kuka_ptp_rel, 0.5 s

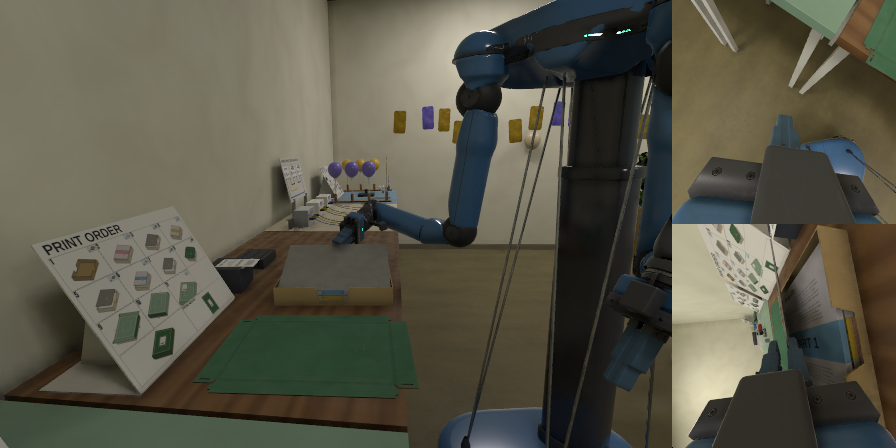R joints 75 1 101 73 -101 -2, 367 -483 115, 87 37 -32, -21 -30 -93, 14. L joints 24 -10 133 20 -98 -34, 428 285 106, 49 -16 -86, -31 -95 0, 0. Torso joints 604. Base. Camera 942 463 395, -51 -84 -19, -85 52 -4

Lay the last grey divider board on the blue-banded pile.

R: PTP_REL {A1 -0.27, A2 -0.84, A3 -1.58, A4 -6.76, A5 1.97, A6 -7.10}
R: GRIP(36.1)
